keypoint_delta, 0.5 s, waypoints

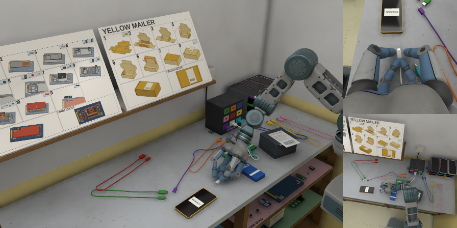R 183 836 1042, -52 72 -45, -9 48 87, 17, tips 0 -26 158, 26 0 158, 0 10 155, -9 0 155. Base. Camera 854, -1 47 88, 100 1 0

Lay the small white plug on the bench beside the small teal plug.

R500500499501491485498509517t500501500i500500500m500522502r477500502 B500500500
